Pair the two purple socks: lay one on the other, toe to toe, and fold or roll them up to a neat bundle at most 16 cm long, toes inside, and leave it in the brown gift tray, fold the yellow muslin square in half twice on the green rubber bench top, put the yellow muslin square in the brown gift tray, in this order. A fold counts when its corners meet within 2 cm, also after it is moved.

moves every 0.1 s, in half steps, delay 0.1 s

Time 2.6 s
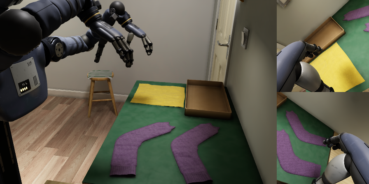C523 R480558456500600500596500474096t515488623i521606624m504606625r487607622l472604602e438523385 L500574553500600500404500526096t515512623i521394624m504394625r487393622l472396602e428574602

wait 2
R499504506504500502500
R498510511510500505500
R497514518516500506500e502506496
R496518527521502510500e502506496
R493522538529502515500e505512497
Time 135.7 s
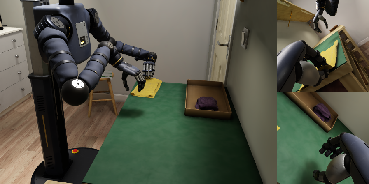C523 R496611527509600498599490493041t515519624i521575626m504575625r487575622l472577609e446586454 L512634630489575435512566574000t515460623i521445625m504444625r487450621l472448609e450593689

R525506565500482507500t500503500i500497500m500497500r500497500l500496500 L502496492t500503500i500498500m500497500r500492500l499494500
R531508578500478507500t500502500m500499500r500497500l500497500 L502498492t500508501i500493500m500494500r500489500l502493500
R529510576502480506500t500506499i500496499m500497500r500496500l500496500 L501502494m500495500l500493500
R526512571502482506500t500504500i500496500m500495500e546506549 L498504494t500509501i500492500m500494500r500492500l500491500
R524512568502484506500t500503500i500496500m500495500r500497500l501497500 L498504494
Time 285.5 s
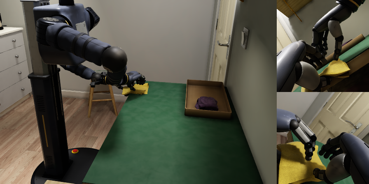C523 R498629579533583545549444567032t516522625i521569625m504569625r487570621l473572609e479561473 L489635587578553468451585521028t515474624i521432625m504431625r488431622l473429609e373603642

R518498453495480503500
R523498443493474504500
R522498446493476504500
R512502466495488503500
hold
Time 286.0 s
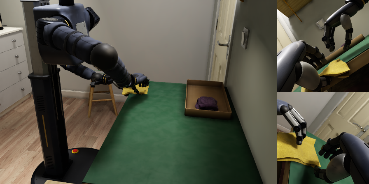C523 R503628567523586546537449577030t515524625i521569625m504569625r487570621l473572609e471557460 L489635587578553468451585521028t515474624i521432625m504431625r488431622l473429609e373603642

hold
hold
hold
R507500522505504497500
R516502544508506495500
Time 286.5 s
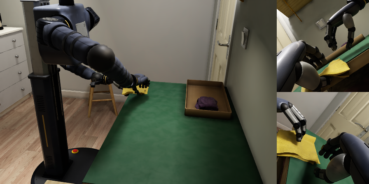C523 R503628566522587545537450578030t515524625i521569625m504569625r487570621l473572609e469557459 L489635587578553468451585521028t515474624i521432625m504431625r488431622l473429609e373603642

R515506545510506496500
R510508531506506498500
R505508516503504498500
R503510505
R499514503
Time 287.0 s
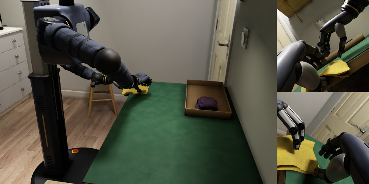C523 R506630575526583549539444573030t515524625i521569625m504569625r487570621l473572609e474562466 L489635587578553468451585521028t515474624i521432625m504431625r488431622l473429609e373603642

R499516503
R500512500
hold
R507504500t500498500
R514504500t500497500
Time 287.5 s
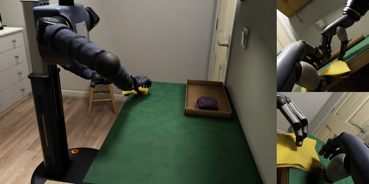C523 R506632575527583549539444573028t515526624i521569625m504569625r487570621l473572609e474565466 L489635587578553468451585521028t515474624i521432625m504431625r488431622l473429609e373603642

R516502499
R516502499t499496500
R518502498
R516502499t498496501
R516502499
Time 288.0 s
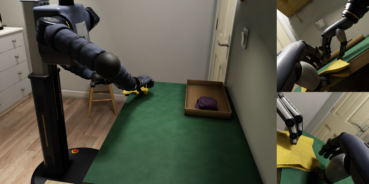C523 R510632575527583549539444573029t517525624i521569625m504569625r487570621l473572609e474565467 L489635587578553468451585521028t515474624i521432625m504431625r488431622l473429609e373603642

R516502499t497496501
hold
R504500500t496496500
R502488499
R500474496
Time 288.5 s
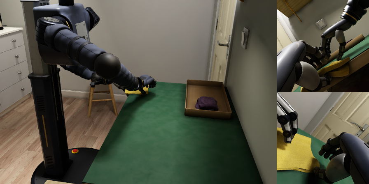C523 R512632575526583549539444573030t516525624i521569625m504569625r487570621l473572609e474566467 L489635587578553468451585521028t515474624i521432625m504431625r488431622l473429609e373603642

R495478484498496501500t500500501
R488488474496492500500t501502500
R478494457493484504500t502503500
R473498446492480505500
R482502457492486503500t501501500
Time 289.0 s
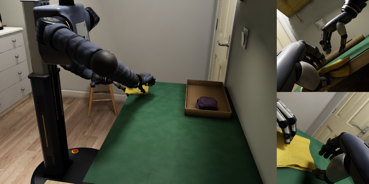C523 R510628570522585549535447577031t514523624i521569625m504569625r487570621l473572609e469563461 L489635587578553468451585521028t515474624i521432625m504431625r488431622l473429609e373603642

hold
hold
hold
hold
hold
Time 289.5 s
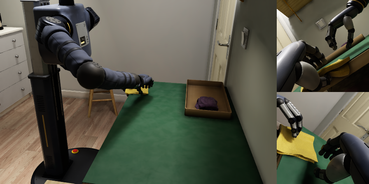C523 R507628565518587547530450581030t515524624i521569625m504569625r487570621l473572609e461571455 L489635587578553468451585521028t515474624i521432625m504431625r488431622l473429609e373603642

L499502498t500503500i500497500m500497500r500497500l500497500
L502506499t500505500i500495500m500496500r500496500l500495500
L502506499t500505500i500495500m500495500r500495500l500495500
L502506499t500504500
L502506499t500504500i500496500m500496500r500496500l500496500
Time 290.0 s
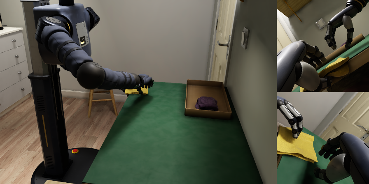C523 R507628565518586547531450581030t515524624i521569625m504569625r487570621l473572609e461571455 L489635587578553468451585521036t515479624i521428625m504428625r488427622l473425609e373604642

L502506499t500504500i500496500m500497500r500496500l500496500
L502506499t500505500i500495500m500496500r500496500l500495500
L502506499m500497500r500497500
L503508501t500504500i500496500m500496500r500496500l500496500
L504508500t500503500m500496500
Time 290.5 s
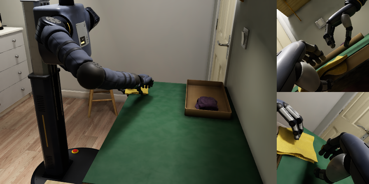C523 R507628565518586547531450581030t515524624i521569625m504569625r487570621l473572609e461571455 L489637587578553468451585521048t515485624i521421625m504422625r487421622l473419610e374605641

L504506500t500504500i500497500m500496500r500496500l500497500
L503502498m500498500
L506500498
L506498498t500499500i500501500m500501500r500501500l500501500
Li500501500
